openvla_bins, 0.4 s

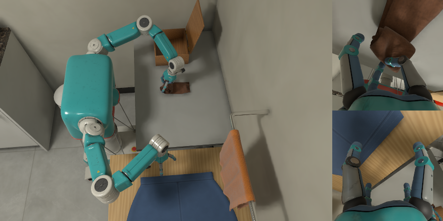R -29 254 1336, 1 50 87, -8 -87 49, 126, tips 0 -73 123, 72 0 123, 0 72 123, -72 0 123. L 0 -177 1663, -27 41 87, 91 39 10, 0, tips 0 0 118, 68 0 123, 0 -12 124, -68 0 123. Camera 1429, -1 -50 -87

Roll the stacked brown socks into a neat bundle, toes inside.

128 128 128 128 128 128 255 128 128 128 128 128 128 128 128 128 128 128 128 157 128 131 132 64 80 0 128 128 128 128 128 128 128 128 128 128 128 128
